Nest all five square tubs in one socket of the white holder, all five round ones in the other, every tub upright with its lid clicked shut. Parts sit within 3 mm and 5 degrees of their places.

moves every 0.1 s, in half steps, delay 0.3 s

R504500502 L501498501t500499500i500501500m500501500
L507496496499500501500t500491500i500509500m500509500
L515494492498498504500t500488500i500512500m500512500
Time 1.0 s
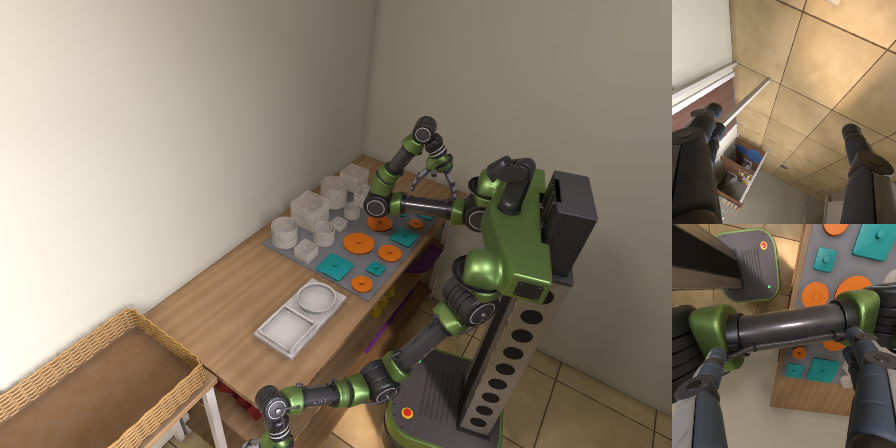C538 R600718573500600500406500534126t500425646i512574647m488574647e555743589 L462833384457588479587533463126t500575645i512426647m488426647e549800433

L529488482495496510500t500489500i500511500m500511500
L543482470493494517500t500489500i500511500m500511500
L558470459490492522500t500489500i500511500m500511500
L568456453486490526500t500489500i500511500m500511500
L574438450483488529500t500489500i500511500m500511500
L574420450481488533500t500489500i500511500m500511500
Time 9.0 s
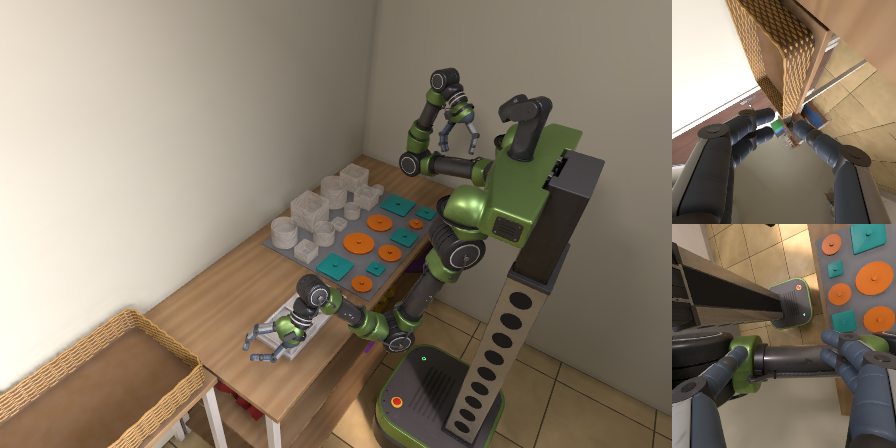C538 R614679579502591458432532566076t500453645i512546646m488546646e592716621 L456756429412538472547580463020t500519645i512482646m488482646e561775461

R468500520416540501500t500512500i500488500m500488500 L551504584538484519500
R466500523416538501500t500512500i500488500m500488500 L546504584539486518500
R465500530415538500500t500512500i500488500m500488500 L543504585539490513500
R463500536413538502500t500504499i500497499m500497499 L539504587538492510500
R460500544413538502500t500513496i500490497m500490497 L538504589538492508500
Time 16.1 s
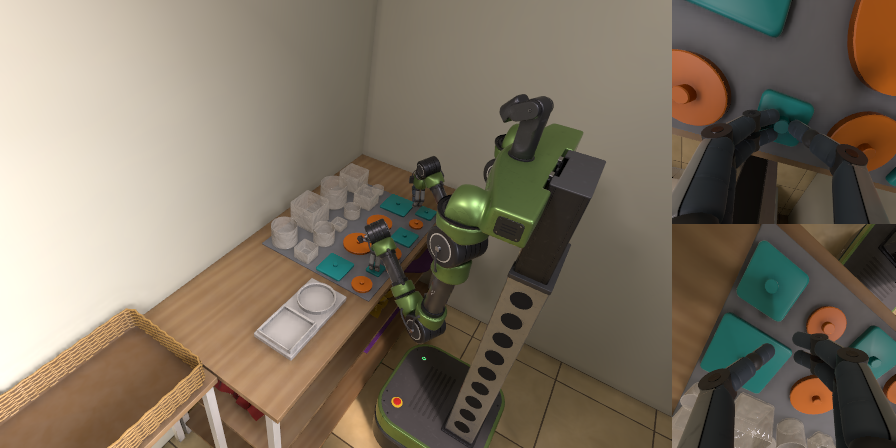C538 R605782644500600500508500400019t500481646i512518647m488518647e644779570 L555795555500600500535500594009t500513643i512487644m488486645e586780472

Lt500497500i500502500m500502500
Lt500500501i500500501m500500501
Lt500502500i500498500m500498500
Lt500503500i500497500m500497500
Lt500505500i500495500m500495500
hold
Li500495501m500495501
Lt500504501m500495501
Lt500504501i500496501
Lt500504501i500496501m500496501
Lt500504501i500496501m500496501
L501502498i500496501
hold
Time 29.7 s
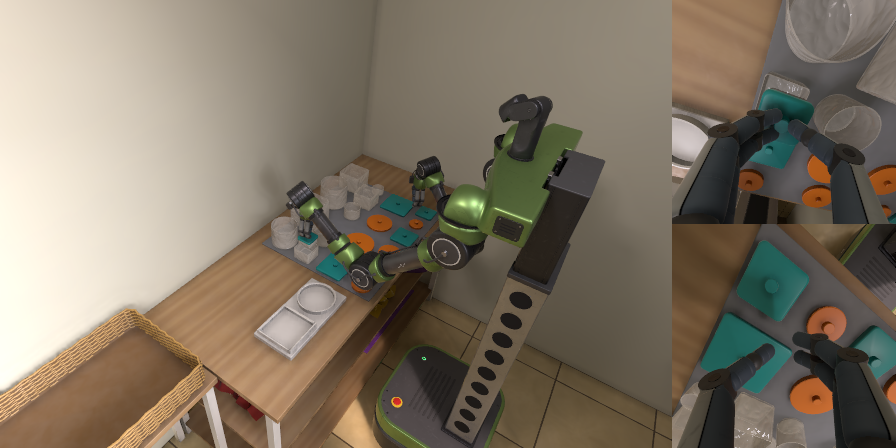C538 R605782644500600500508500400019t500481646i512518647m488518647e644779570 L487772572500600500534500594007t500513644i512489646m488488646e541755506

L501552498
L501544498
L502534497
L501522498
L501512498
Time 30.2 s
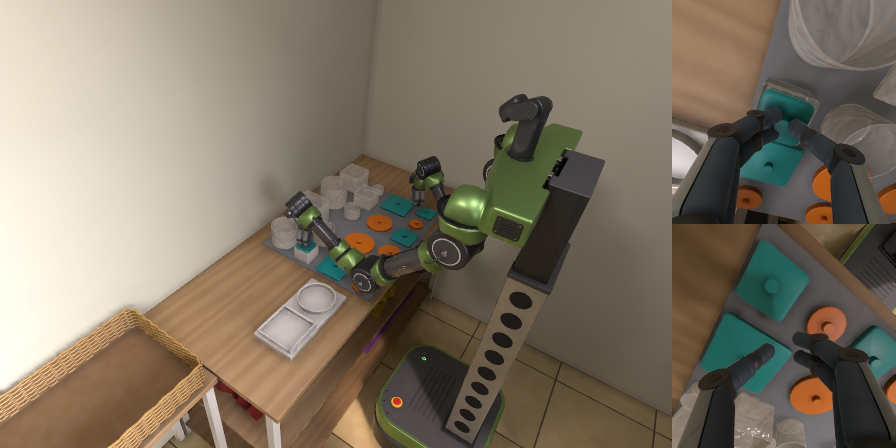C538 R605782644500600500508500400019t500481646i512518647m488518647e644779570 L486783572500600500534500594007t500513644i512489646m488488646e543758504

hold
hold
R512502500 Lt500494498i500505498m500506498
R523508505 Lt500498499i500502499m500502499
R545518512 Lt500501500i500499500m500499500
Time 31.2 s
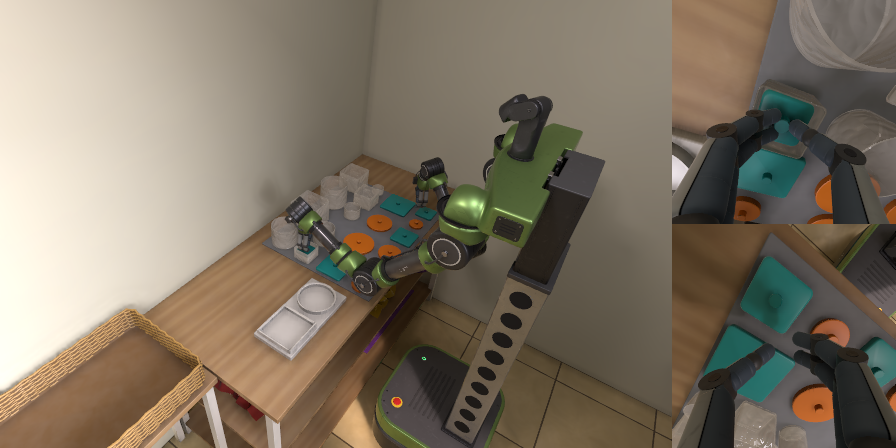C538 R611784646500600500509500400019t500481646i512518647m488518647e647779568 L486788572499600500534501594010t500514644i512488646m488487646e544759503

R515508502 L504456493m500498500
L511446486t500501501
L527448469501496498500t500501501
L544460450501494498500t500501501i500499501
L566478426501490498500t500501500
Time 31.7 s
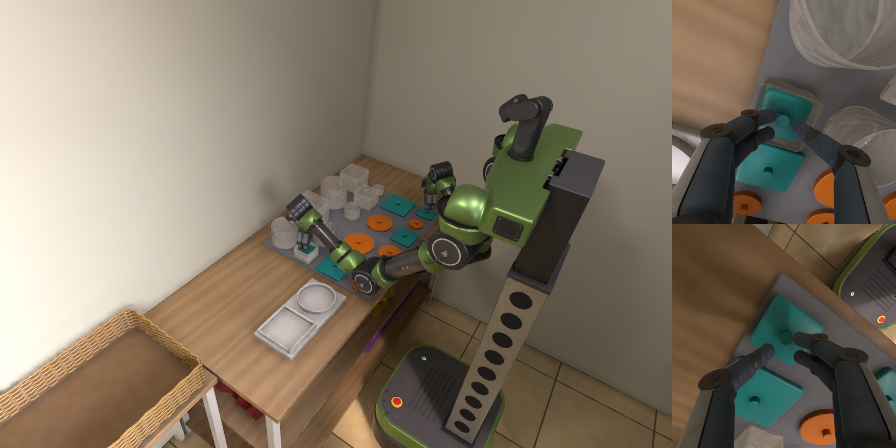C538 R621789649500600500508500400019t500481646i512518647m488518647e650780564 L486784572499600500534501594018t500518644i512483646m488483646e543759504

L582496408498488499500
L592506397498486499500
L598512391498484499500
L599514390498482499500
L600514388498480499500
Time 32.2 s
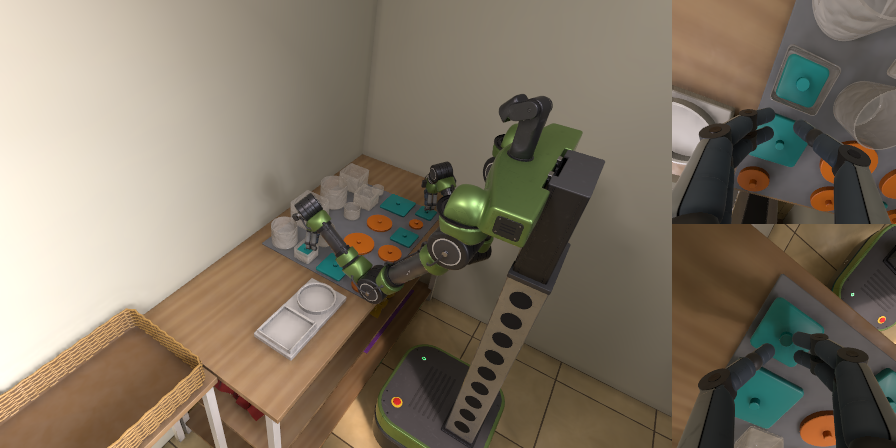C538 R621789649501600500508500400019t500481646i512518647m488518647e650780564 L496777561500600500529500596020t500519645i512482647m488482646e549765498

L600514388499482497500
L600514391499482497500
L592514400499486497500
L580512411498488499500
L560510432498492499500
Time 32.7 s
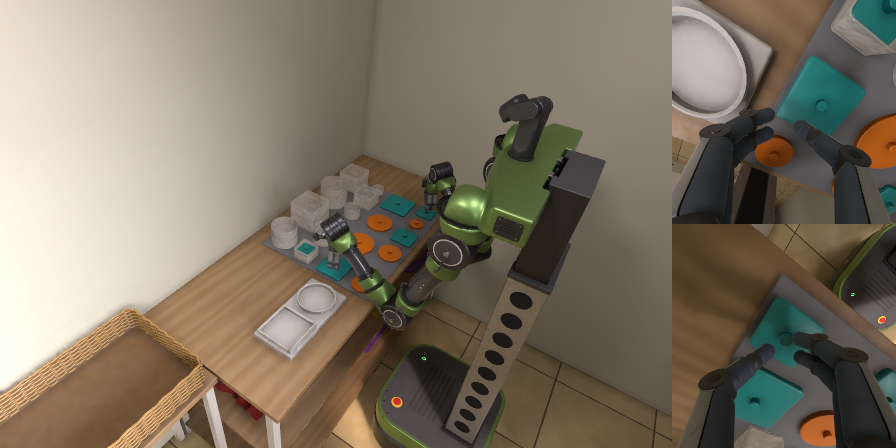C538 R621789649501600500508500400019t500481646i512518647m488518647e650780564 L516780539499600500517500598021t500519645i512482647m488482646e569776481

L542506453498494499500
L523504475
hold
hold
L502498497
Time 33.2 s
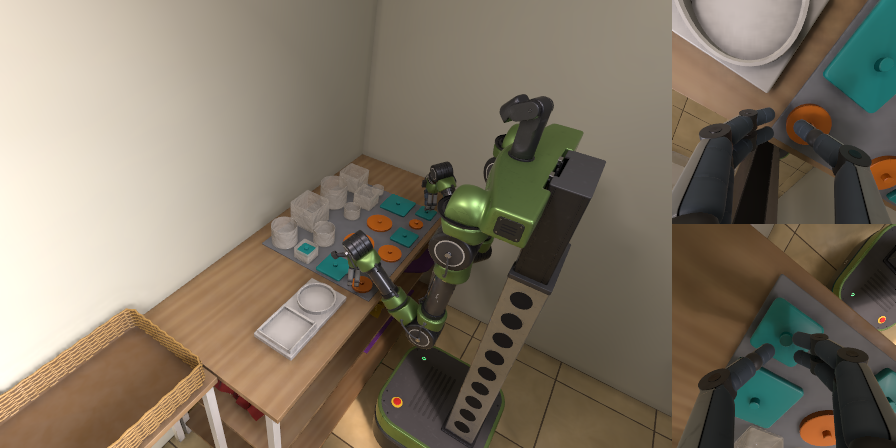C538 R621789649501600500508500400019t500481646i512518647m488518647e650780564 L531782522500600500509500600021t500519645i512482647m488482646e586780468

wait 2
R504502498
R504506498499500502500
R503512499
R503518499
R501524498
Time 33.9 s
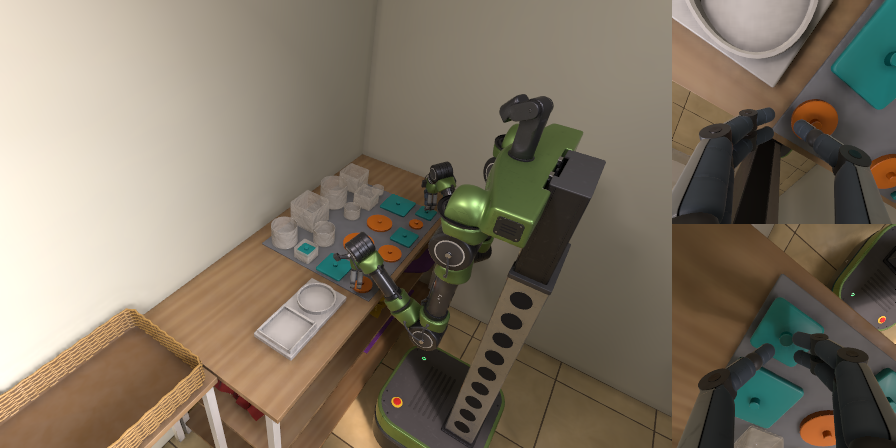C538 R621789649501600500508500400019t500481646i512518647m488518647e650780564 L532782521500600500509500600021t500519645i512482647m488482646e588780467

R501526498
R501522498
R501514498
R501508498
Rt500499500
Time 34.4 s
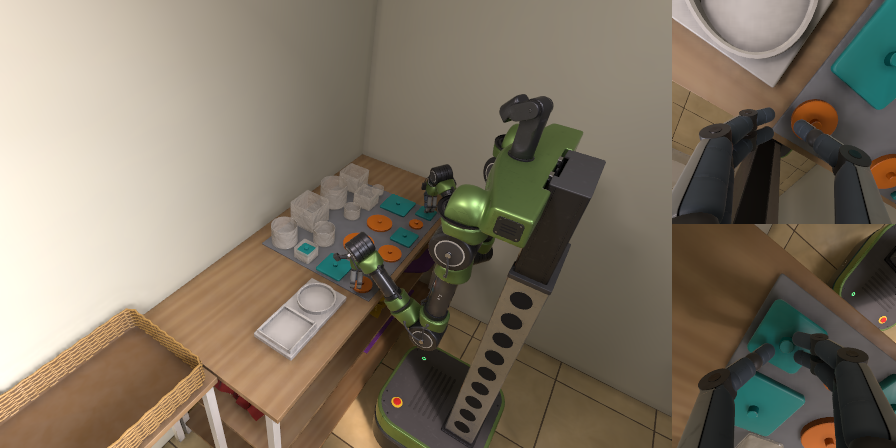C538 R621794649500600500508500400019t500481646i512518647m488518647e651780561 L532782521501600500509500600021t500519645i512482647m488482646e588780467

hold
Rt500504500i500496500m500496500
Rt500505500i500495500m500495500
hold
Rt500505500i500495500m500498500
Rt500505500i500495500m500499500
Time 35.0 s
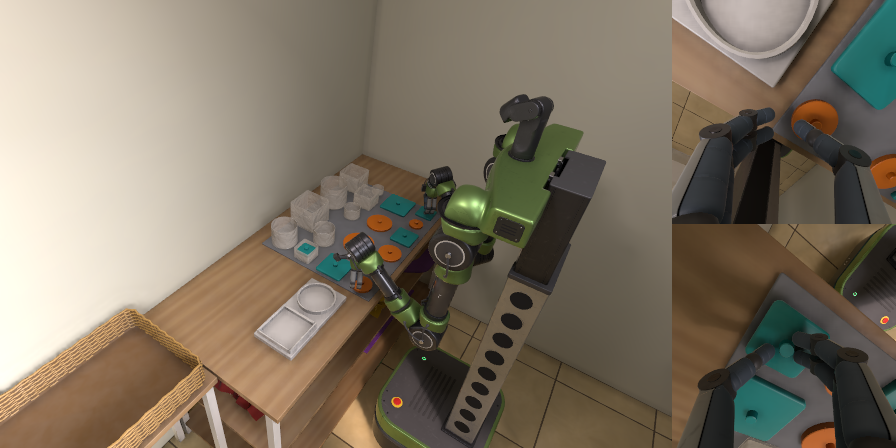C538 R621795649500600500508500400018t500482646i512517647m488517647e651780561 L532782520501600500509500600021t500519645i512482647m488482646e588780467

Rt500505500i500494500
Rt500501499i500499499
Rt500504498i500496498m500495498
Rt500508496i500494497m500492497
Rt500511495i500491496m500490496
Ri500492497m500491497
Rt500510496
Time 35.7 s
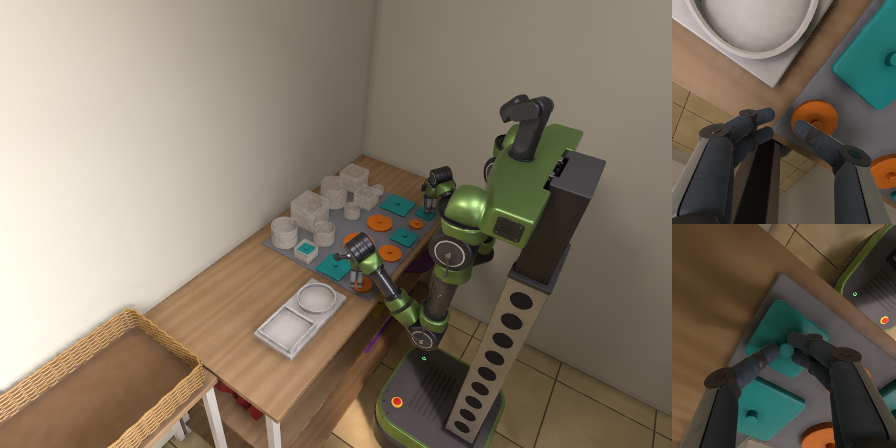C538 R621795649500600500508500400009t500487645i512512646m488514646e651780561 L532782520501600500509500600021t500519645i512482647m488482646e588780467

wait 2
R501498498
R501494498
R496482495
R487468491
R468456480
R447450468
R418454455
R396460443
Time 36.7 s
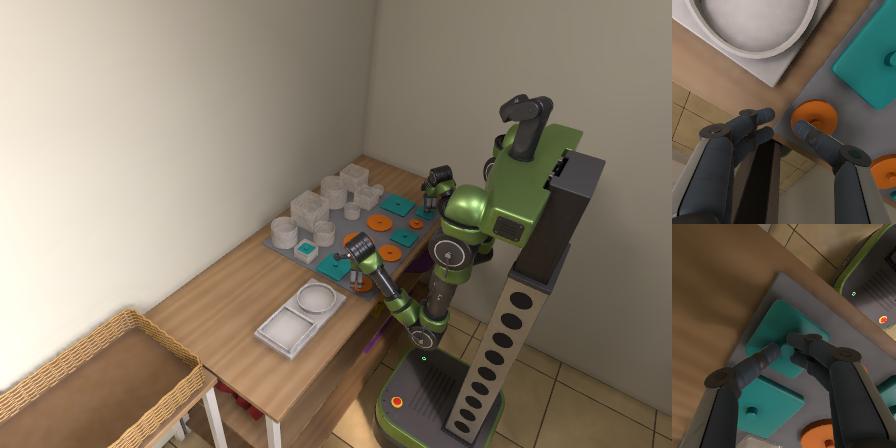C538 R620793648500600500508500400007t500488644i512512646m488513646e651780562 L532782521501600500509500600021t500519645i512482647m488482646e588780467

R381470434
R376474430
R372478430
R372480430
R372480430
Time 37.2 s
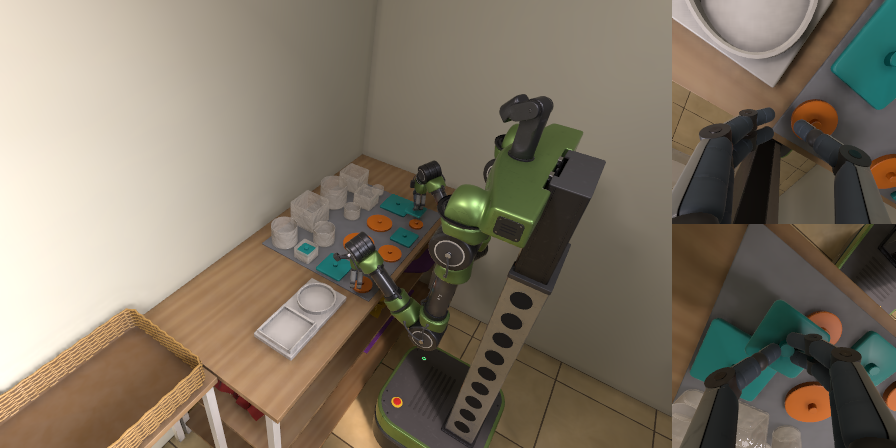C538 R601784638500600500508500400007t500488644i512511646m488513646e645779566 L532782521500600500509500600021t500519645i512482647m488482646e588780467

R373480428
R373478428
R373478428
R372478430
R373480431
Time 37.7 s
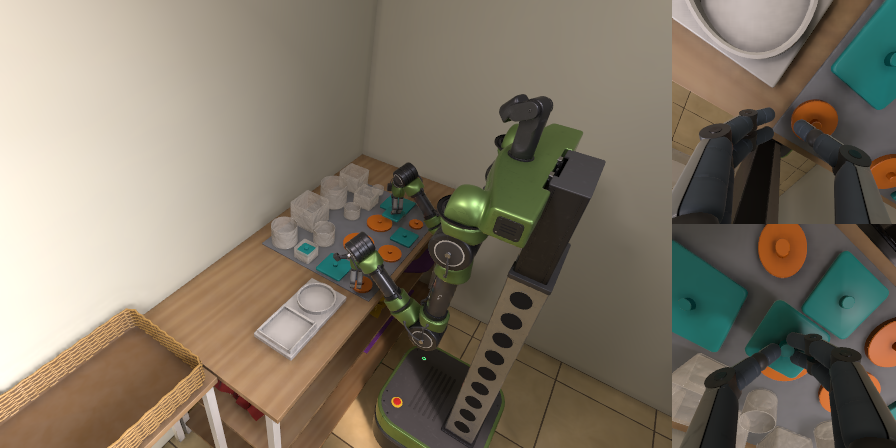C538 R577780625500600500508500400007t500488644i512511646m488513646e634777569 L532782521500600500509500600021t500519645i512482647m488482646e588780467

R373480431
R374480429
R373480428
R373484428
R372488430
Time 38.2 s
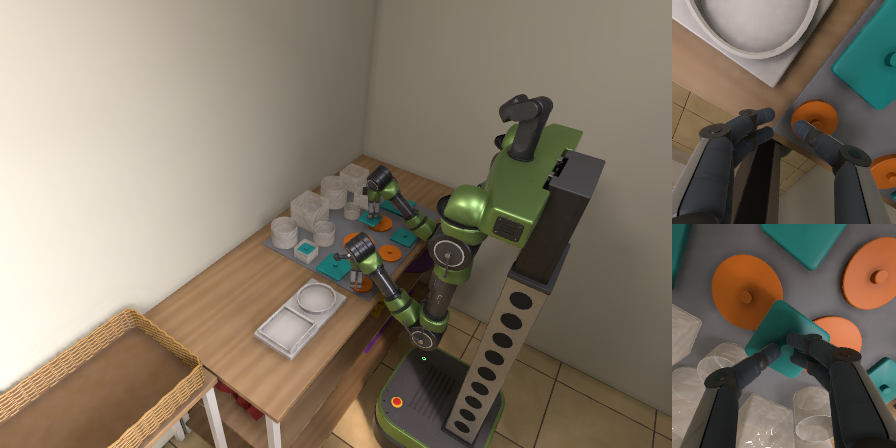C538 R550777611501600500508500400007t500488644i512511646m488513646e616771570 L532782520500600500509500600021t500519645i512482647m488482646e588780467

R373492431
R373494431
R374496429
R374498429
R375500432
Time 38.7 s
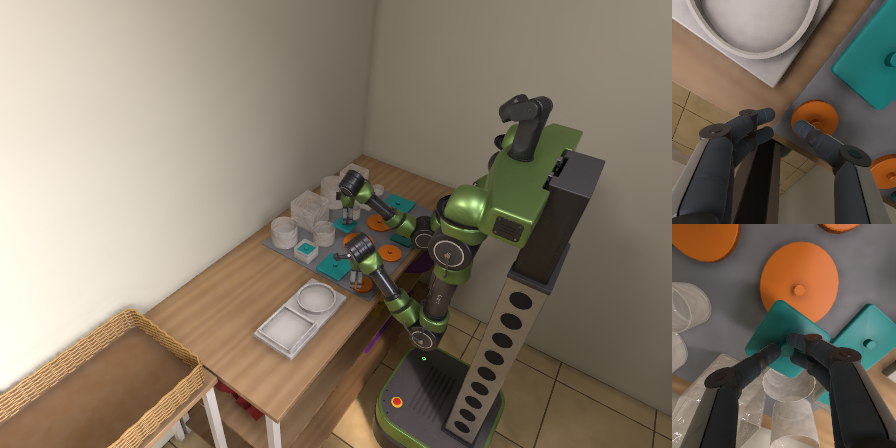C538 R523774597501600500508500400007t500488644i512511646m488513646e597761566 L532782520500600500509500600021t500519645i512482647m488482646e588780467

R386504437
R401508447
R428510461t500508497m500491497
R454510475
R477508488
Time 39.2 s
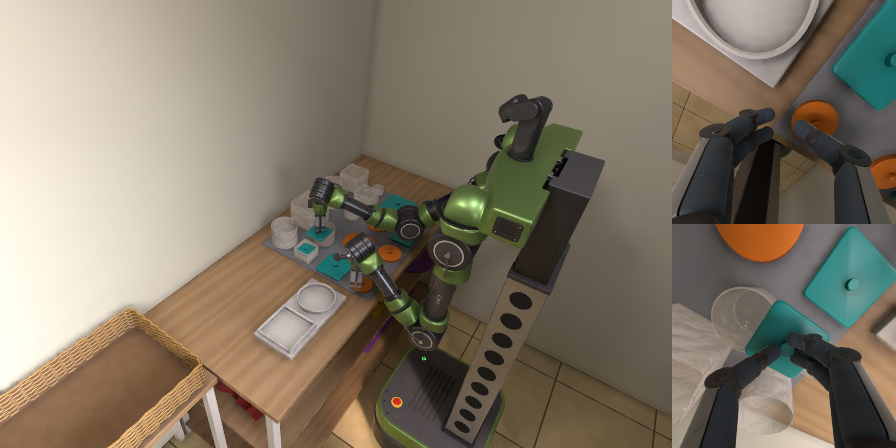C538 R494774581501600500508500400007t500488644i512511646m488513646e577740559 L532782520501600500509500600021t500519645i512482647m488482646e588780467

hold
hold
R503498499499500502500
R503498499
hold
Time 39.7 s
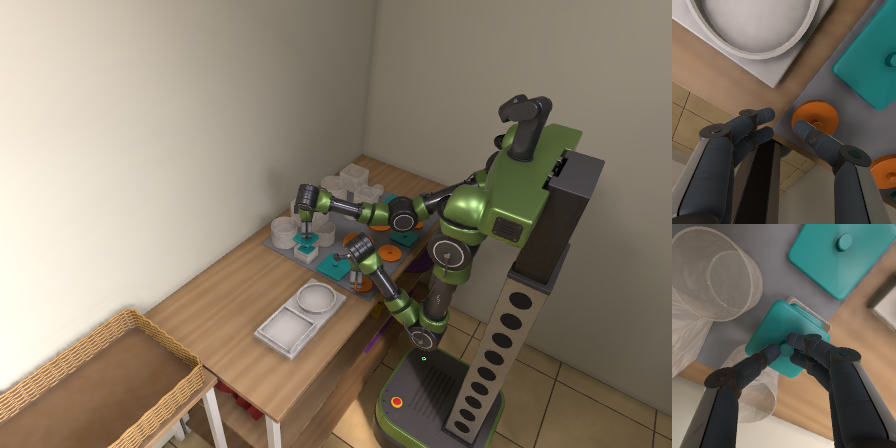C538 R486776577500600500508500400007t500488645i512511646m488513646e573734557 L532782520501600500509500600021t500519645i512482647m488482646e588780467

hold
hold
R503498502
R505498503
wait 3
R505500496
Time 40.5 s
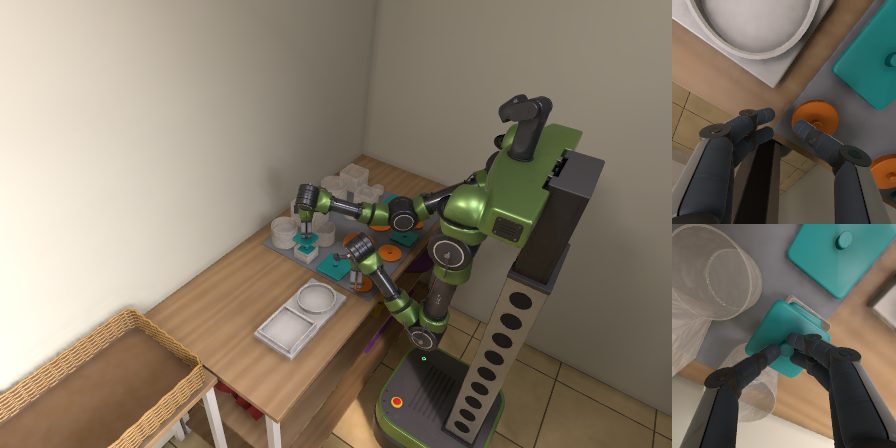C538 R486776577500600500508500400007t500488645i512511646m488513646e573735558 L532782520501600500509500600021t500519645i512482647m488482646e588780467

R505504489
R506510483500498500500
R506518480
R506524483498498499500
R506528487498498499500
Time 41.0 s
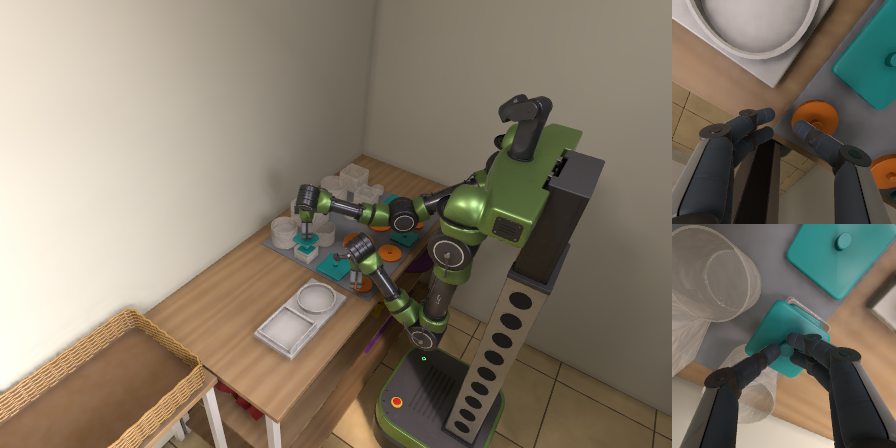C538 R486777576500600500508500400007t500488645i512511646m488513646e573735557 L532782520501600500509500600021t500519645i512482647m488482646e588780467

R505530492
R505530496
R503528499
R503528499
R503526499
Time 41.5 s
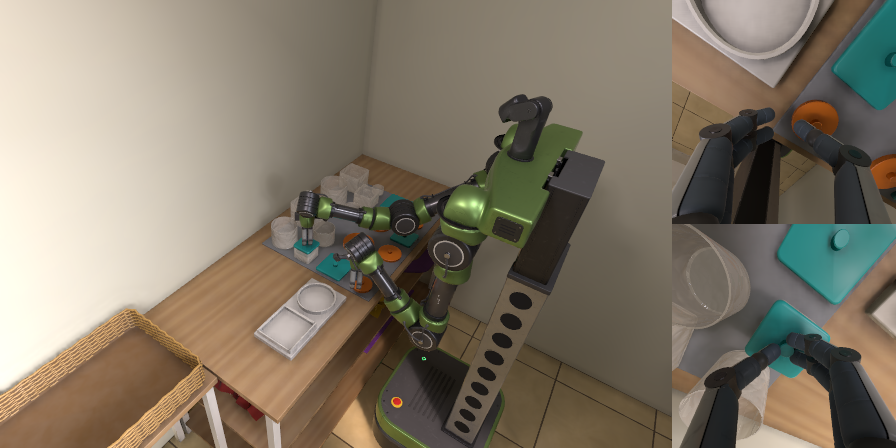C538 R487782573501600499509499400007t500488645i512511646m488513646e574736556 L532782520501600500509500600021t500519645i512482647m488482646e588780467

R503522499
hold
Rt500510497m500493498
hold
hold
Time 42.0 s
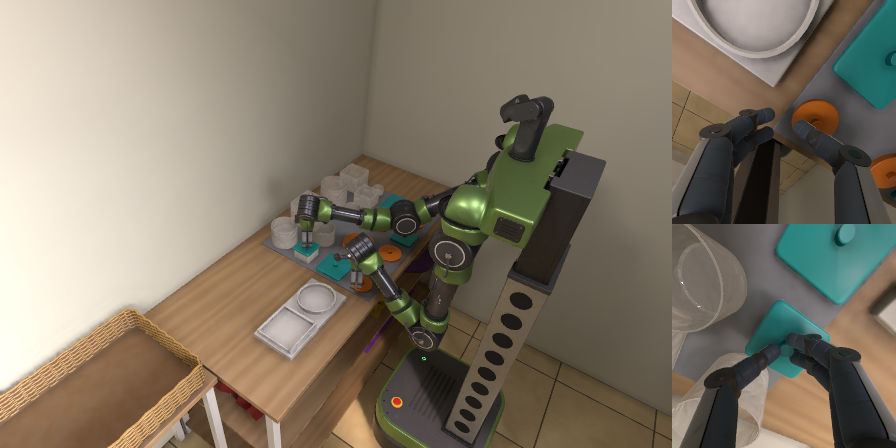C538 R487785573500600500509500400007t500488644i512511646m488513646e574737556 L533782520500600500509500600021t500519645i512482647m488482646e588780467

R504518500
R504512500
R504498500
R504480500
R506454502
R507428504500500500500
R513406513
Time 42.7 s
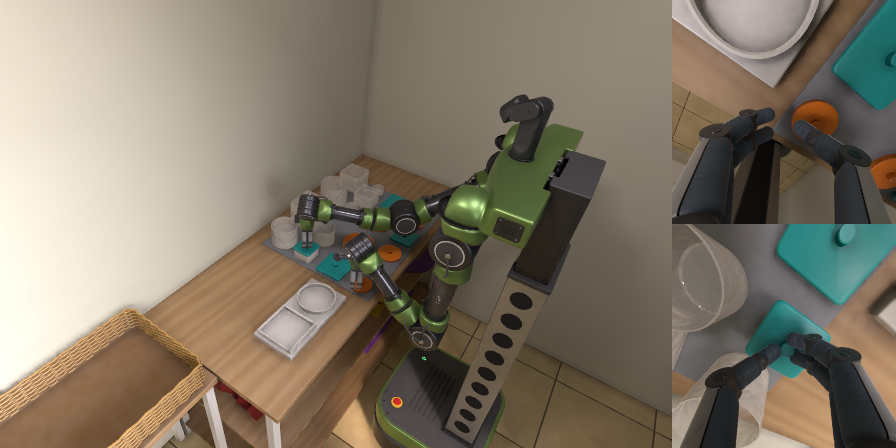C538 R487784573500600499509499400007t500488645i512512646m488513646e574737556 L532782520501600500509500600021t500519645i512482647m488482646e588780467

R520398525
R533402545
R547414563
R564440586
R575464602
